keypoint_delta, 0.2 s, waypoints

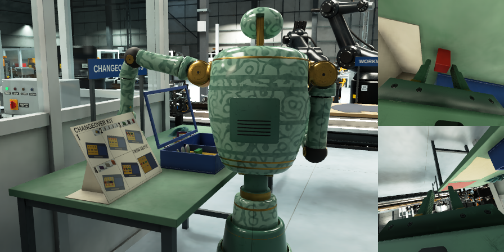R 508 358 1937, -2 64 77, -100 -2 -1, 36. L -219 464 1768, 37 91 -17, 42 0 91, 50. Base. Camera 504, 0 17 98, 100 1 0

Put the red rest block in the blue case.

R500500500 L500500500483501464516501537
